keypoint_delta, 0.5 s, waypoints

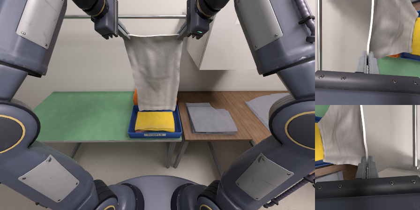R 88 97 476, -33 67 67, 0 -71 71, 3. L -120 98 475, 32 67 67, 0 71 -71, 3. Base. Head 0 45. Camera 623, 0 71 71, 100 0 0

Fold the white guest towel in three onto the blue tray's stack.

R496507502500496502500503496 L496505502500502497500496503 B500500500
